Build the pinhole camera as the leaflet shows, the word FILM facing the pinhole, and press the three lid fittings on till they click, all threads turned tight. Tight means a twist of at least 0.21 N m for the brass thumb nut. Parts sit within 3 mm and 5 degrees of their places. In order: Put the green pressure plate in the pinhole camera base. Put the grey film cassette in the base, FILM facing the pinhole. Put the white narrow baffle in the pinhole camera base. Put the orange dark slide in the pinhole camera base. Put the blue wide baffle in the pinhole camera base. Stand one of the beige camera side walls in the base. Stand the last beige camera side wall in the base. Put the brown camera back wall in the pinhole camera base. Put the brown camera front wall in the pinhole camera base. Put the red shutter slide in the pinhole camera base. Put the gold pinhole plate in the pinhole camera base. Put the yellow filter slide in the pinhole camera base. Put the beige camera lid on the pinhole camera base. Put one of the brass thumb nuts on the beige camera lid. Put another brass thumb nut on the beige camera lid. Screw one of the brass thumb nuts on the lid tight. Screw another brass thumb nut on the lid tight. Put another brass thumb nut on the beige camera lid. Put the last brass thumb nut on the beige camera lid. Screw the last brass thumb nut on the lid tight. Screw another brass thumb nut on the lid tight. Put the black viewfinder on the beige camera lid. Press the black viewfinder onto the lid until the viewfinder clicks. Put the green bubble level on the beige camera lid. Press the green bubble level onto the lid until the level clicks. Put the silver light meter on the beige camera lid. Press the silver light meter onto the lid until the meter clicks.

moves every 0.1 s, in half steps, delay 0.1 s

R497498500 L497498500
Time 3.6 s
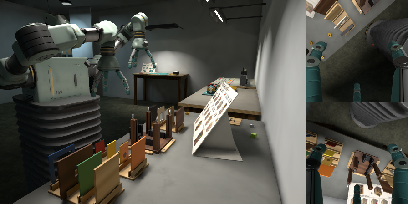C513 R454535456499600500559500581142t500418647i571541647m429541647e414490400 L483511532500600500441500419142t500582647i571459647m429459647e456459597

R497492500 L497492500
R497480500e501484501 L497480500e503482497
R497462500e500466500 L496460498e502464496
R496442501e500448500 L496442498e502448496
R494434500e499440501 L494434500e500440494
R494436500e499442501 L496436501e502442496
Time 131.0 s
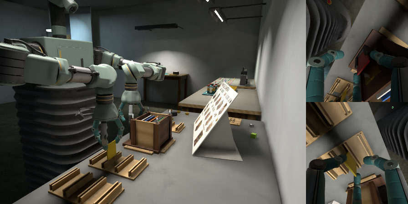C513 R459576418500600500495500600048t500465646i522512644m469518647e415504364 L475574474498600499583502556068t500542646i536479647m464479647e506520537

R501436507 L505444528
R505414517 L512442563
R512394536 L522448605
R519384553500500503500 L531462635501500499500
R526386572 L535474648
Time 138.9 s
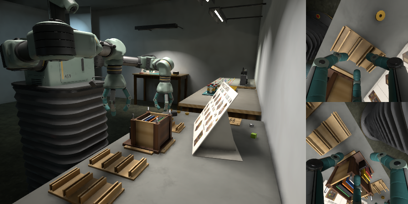C513 R461552444499600500501500600068t500457647i536521646m464521647e433490379 L519570520499600500578500562044t500531646i526485646m475485646e496508586

R467482427
R483492461500502500500
L499498499
R497498497
hold
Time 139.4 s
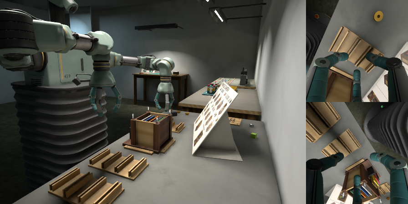C513 R454549429500600501504499600068t500457647i536521646m464521647e419488368 L519570520500600500578500562046t500531647i527485647m473485647e495508587

hold
hold
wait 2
L496494498
hold
hold
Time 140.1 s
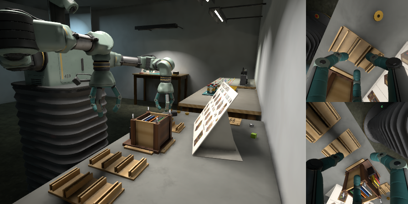C513 R454549429500600500504500600068t500457647i536521646m464521647e419487368 L519570520500600500578500562046t500531647i527485647m473485647e496508586

hold
hold
B500502499
B501509496
B502519492
L501500504 B503530487
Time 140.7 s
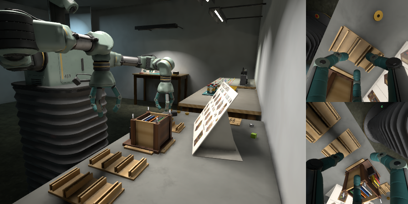C513 R454549429500600501504499600068t500457647i536521646m464521647e419487369 L519569520500600500579500562046t500531647i527485647m473485647e497508587

B504539483
B505548479
B506555476
B507560473
B508563471
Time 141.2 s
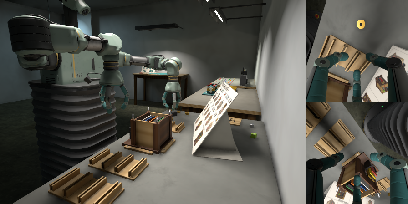C513 R461549442500600500510500599068t500457647i536521646m464521647e422487384 L532569529500600500582500557046t500531647i527485647m473485647e513508597

B508565470
B508566470
B508565471
B507562473
B506557475
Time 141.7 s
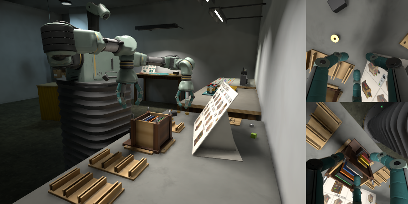C513 R474549461500600500521500598068t500457647i536521646m464521647e429488407 L554569540500600500588500548046t500531647i527485647m473485647e542508609

B505551477
R493498496 B505543481
B504534485
B503524489
B501514493
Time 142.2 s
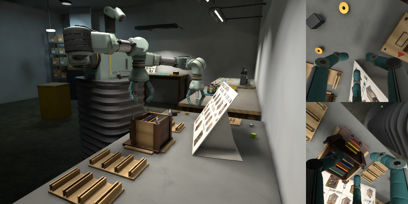C513 R485549475500600500527500596068t500457647i536521646m464521647e435488424 L569570548500600500591500542046t500531647i527485647m473485647e563508617

hold
hold
hold
hold
hold
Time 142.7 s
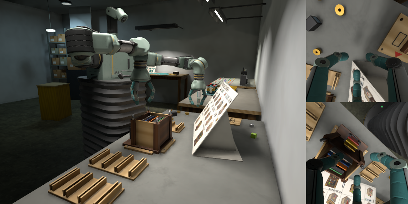C513 R486549476500600500529499596068t500457647i536521646m464521647e436488427 L572569548500600500592500540046t500531647i527485647m473485647e567508618

hold
hold
hold
hold
R483498494500498500500t500504500i497498500m503498500 L507492504
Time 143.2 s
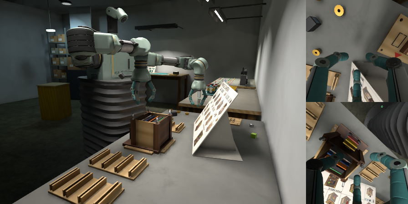C513 R487549477500600500529500596068t500457647i536521646m464521647e437487427 L573570549500600500592500540046t500531647i527485647m473485647e567508619

R466498488500494500500t500512500i490494500m510494500 L524490511500498500500
R434498474500488500500t500506500i496498500m504497500 L559494513500494500500
R405498463500482500500t500505499i494497499m506497499 L587500511500492500500
R383498454500478500500t500504500i498499500m502499500 L616512504500492500500
R381496452500478500500i497498500m504498500 L629520497500492500500
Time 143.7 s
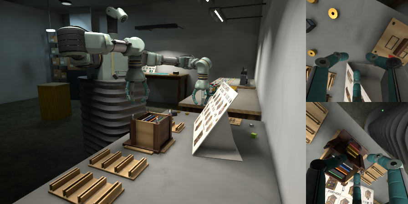C513 R478549473500600500524500597053t500465647i530518646m470517646e428487424 L581569550500600500590500543046t500531647i527485647m473485647e566508619

R404496461500482500500i497498500 L633530490500492497500
R432498474500488500500t500503499i496498499m504498499 L633538487500492497500
R464498487t500501499i498499500m501499500 L626544486500492497500
R485498495 L612548485500492497500
Rt500499501 L583542486500492497500
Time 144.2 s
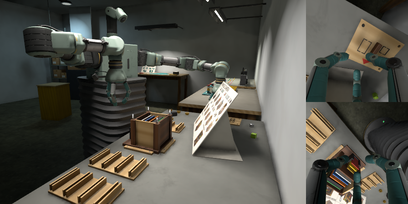C513 R460549465501600500512499599043t500471646i526515646m474515646e404488422 L609576549499600500588501548046t500531647i527485647m473485647e569510607

Rt500499501i500500501 L550534489
L523518492
hold
hold
hold
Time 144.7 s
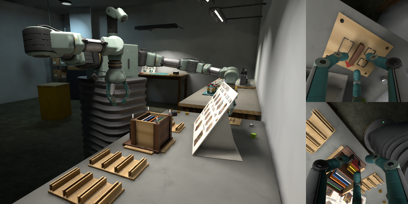C513 R460549465500600500512500599044t500470647i526515647m474515646e404488422 L621583547500600500586500551046t500531647i527485647m473485647e569513595

hold
hold
hold
L497498503
hold
hold
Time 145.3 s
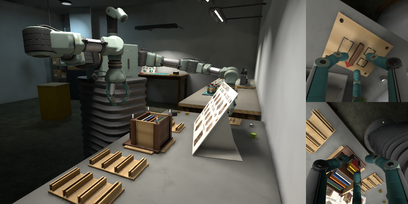C513 R460549465500600500512500599044t500470647i526515647m474515646e404488422 L621583546500600500586500551046t500531647i527485647m473485647e569513595

L500512506
R499500501 L500528508499498501500
L500542508
L500542506
L499528501
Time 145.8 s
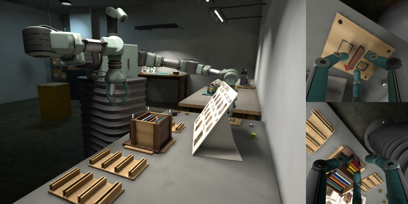C513 R460549465500600500512500599044t500470647i526515647m474515646e404488422 L621587548500600500586500551046t500531647i527485647m473485647e569516594

hold
L497500500
Lt500495500i496502500m504503500
Lt500494500i495502500m505503500
Lt500494500i495502500
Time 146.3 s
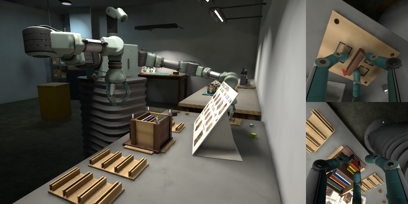C513 R460549465500600500512500599044t500470647i526515647m474515646e404488422 L621591548500600500586500552045t500530647i526485647m474485647e569518593

Lt500494500i495503500m505503500
Lt500494500i495503500m505503500
Lt500494500i495503500m505503500
Lt500494500i495503500m505503500
Lt500494500i495503500m505503500
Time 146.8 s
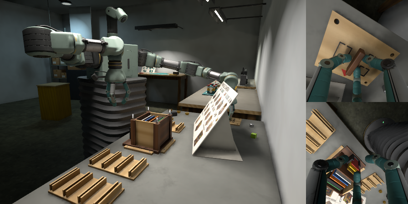C513 R460549465500600500512500599044t500470647i526515647m474515646e404488422 L621591548500600500586500552026t500520647i519489647m481489647e569518593

Lt500494500i495503500m505503500
Lt500494499i499501499m506503499
Lt500493499m502500499
L496498501t500495499
Lt500494497i488507495m508504496
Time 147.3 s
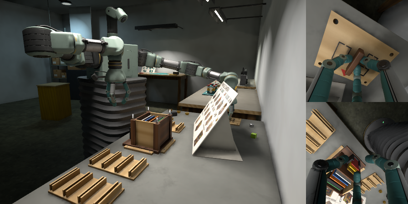C513 R460549465500600500512500599044t500470647i526515647m474515646e404488422 L621591548500600500586500551016t500514647i517490648m487493647e569518593

Lt500490494i481511490m515508492
Lt500486491i475514486m519511488
Li476514486m516506491
Lt500488493i478515487m512501494
Li480515488m512499495
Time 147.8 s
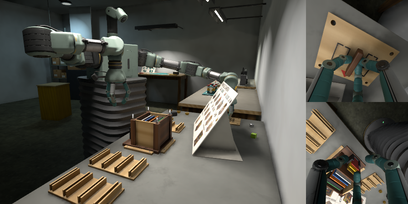C513 R460549465500600500512500599044t500470647i526515647m474515646e404488422 L621591548500600500586500551008t500510645i515489647m493500643e569518593

Li480516488
Li480517487m513498495
L496494501
L496480501t501489494m513497495
L491462505500502500500
L470438517500508500500t501489494i480518486m513496494
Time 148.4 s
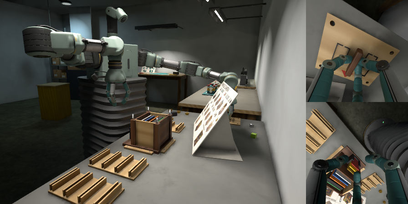C513 R460549465500600500512500599044t500470647i526515647m474515646e404488422 L621591548499600500586501552008t500510645i516489647m493499643e569518594

L444422533500514500500
L416410548500518500500t501489494m513495495
L403406552500522500500
L395408546500524500500t501490494i479518485m513494495
L391410533500526500500t500488494i477513487m513505492
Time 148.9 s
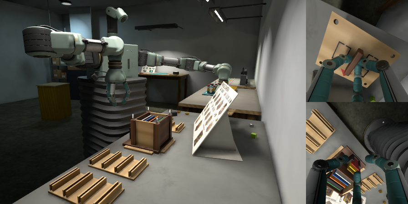C513 R460549465500600500512500599044t500470647i526515647m474515646e404488422 L610576554500600500590500543008t500509645i517490647m494499643e568509611

L385412517501530501500
L381414502501532501500
L379420485501536501500
L379428468500536503500i480516487m514503492
L380436451500538503500
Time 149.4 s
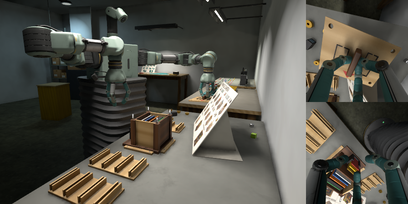C513 R460549465500600500512500599044t500470647i526515647m474515646e404488422 L586558558501600500597499523007t500509645i515488647m493500643e565501625

L382442435500538503500
L387450423501538501500
L391458413500538500500
L396466406500536500500t500488493i481517487m514502492
L400474402500536500500
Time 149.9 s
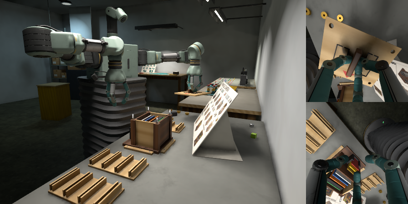C513 R460549465500600500512500599044t500470647i526515647m474515646e404488422 L562547544500600500600500495007t500509645i515489647m493500643e568496613

L403478396501536501500
L407482392499536501500
L410488389499536501500
L413492390499534501500
L416496387500534500500
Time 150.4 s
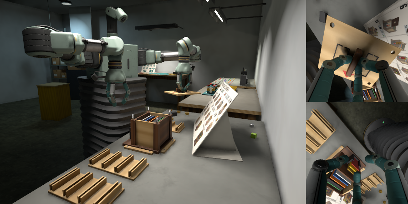C513 R460549465500600500512500599044t500470647i526515647m474515646e404488422 L542543522500600500595500469007t500509645i515489647m493500643e570494585

L418498385500534500500
L419502384499534501500i481518487m514501492
L420506386499534501500
L422510384499534501500
L423512386499536499500
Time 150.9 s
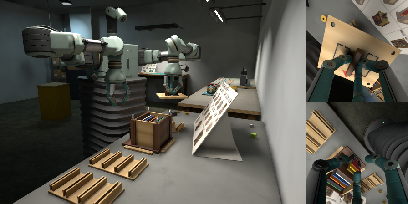C513 R459549465500600500512500599044t500470647i526515647m474515646e404488422 L525543497500600501584501446007t500509645i516490647m493500643e562492556

L423514386497536500500m513504492
L422516387497536500500
L423520391499536501500
L426522400500534500500
L439518420500528500500
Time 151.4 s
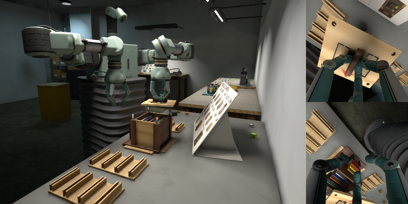C513 R459549465500600500512500599044t500470647i526515647m474515646e404488422 L509547472500600501567501426007t500509645i516490648m493500643e545491531

L457512445497520500500
L477504472497512500500
hold
L499498501
hold
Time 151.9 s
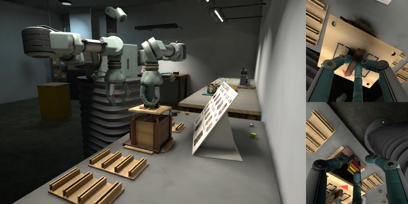C513 R459549465500600500512500599044t500470647i526515647m474515646e405488422 L500550459500600501556501417007t500509645i516490648m493500643e534492521

hold
hold
hold
hold
L501496507
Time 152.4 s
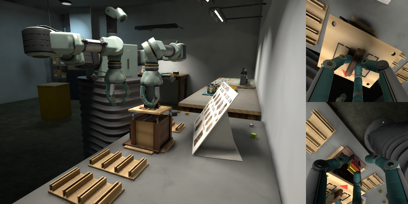C513 R459549465500600500512499599044t500470647i526515647m474515646e404488422 L500550459500600501556501417007t500509645i516490648m493500643e533492521

hold
L501496507
hold
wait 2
L501498501501502499500
L503502500504506496500
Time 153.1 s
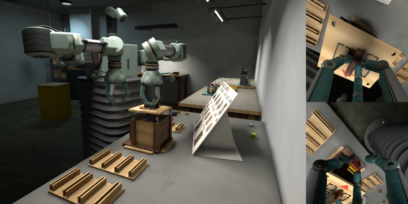C513 R459549465500600500512500599044t500470647i526515647m474515646e404488422 L500550460500600501556501417007t500509645i516490648m493500643e534492521

L503504500509510495500
L503506500510510493500
L503506500509508495500
L501510499507508496500
L501512501
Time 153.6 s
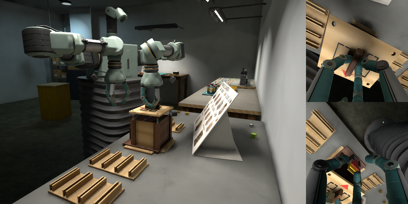C513 R459549465500600500512500599044t500470647i526515647m474515646e404488422 L501552459504600506551503414007t500509645i516490648m493500643e530491519

L500514503
Li481518487
hold
hold
hold
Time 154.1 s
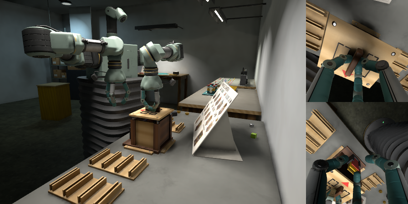C513 R460549465500600500512500599044t500470647i526515647m474515646e405488422 L501555459504600508549505413007t500509645i516490648m493500643e529492518

L498506504499500499500
L498516504
L498524504
L500522503t499491494i485512491m510503494
L500514503t500497498i495505497m503501498
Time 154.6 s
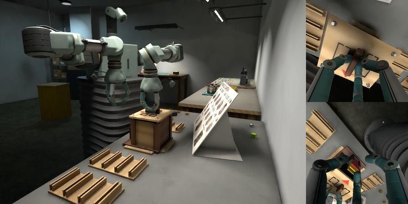C513 R459549465500600500512500599044t500470647i526515647m474515646e405488422 L501557459505600507549504413007t500509645i516490648m493500643e529494518

Lt500501500i500499500m499499500
Lt500502500i502499500m498498500
R500496503 Lt500503500i502499499m497498500
Lt500504500i503499499m496498500
Lt500515501i509495499m488491503
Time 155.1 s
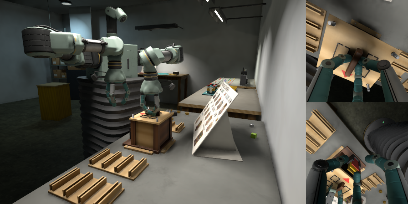C513 R459549465500600501512499599044t500470647i526515647m474515646e405488422 L501559459505600508549504413013t500512645i519488648m491499643e529495518

Lt500517501i511494499m484488503
Li507497500m486489503
L500498503t500511501i502499500m491493502
Lt500510502i499501500m496496501
Lt500511502m497497501
